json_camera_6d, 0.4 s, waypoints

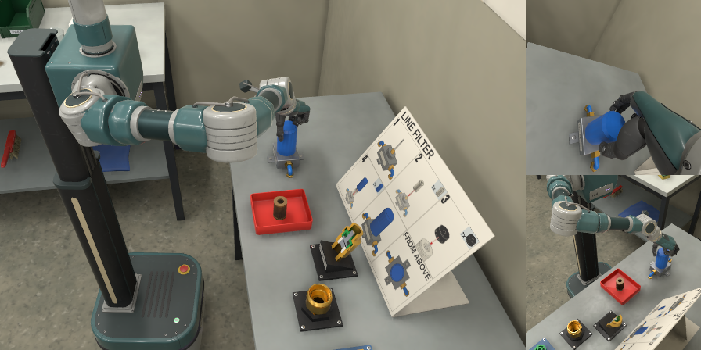R 71 -131 1345, -1 71 70, 50 -60 62, 62, tips 15 9 124, 24 85 126, 6 85 126, -10 40 66, -21 40 60. Base. Camera 968, 1 -71 -70
{"arm": {"position": [0.071, -0.131, 1.345], "rotation": [-0.867, -0.355, 0.351, 0.499, -0.604, 0.621], "gripper": 0.062, "thumb": [0.015, 0.009, 0.124], "index": [0.024, 0.085, 0.126], "middle": [0.006, 0.085, 0.126], "ring": [-0.010, 0.040, 0.066], "little": [-0.021, 0.040, 0.060]}, "base": [0.000, 0.000, 0.000]}

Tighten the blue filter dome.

{"arm": {"position": [0.072, -0.131, 1.344], "rotation": [-0.874, -0.351, 0.337, 0.486, -0.610, 0.625], "gripper": 0.050, "thumb": [0.015, 0.016, 0.124], "index": [0.024, 0.079, 0.126], "middle": [0.006, 0.078, 0.126], "ring": [-0.010, 0.040, 0.065], "little": [-0.021, 0.040, 0.060]}, "base": [0.000, 0.000, 0.000]}
